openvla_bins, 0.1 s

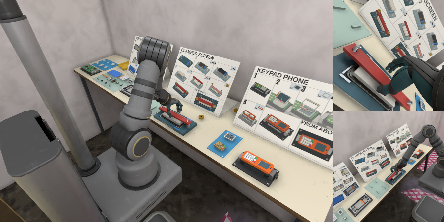R 43 11 1046, 15 82 55, 74 -46 49, 46, tips 13 10 105, 20 68 106, 6 69 106. Base. Camera 680, -9 -80 -59

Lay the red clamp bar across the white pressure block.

129 128 129 128 128 128 147 128 128 128 128 128 128 128 128 128 128 128 128
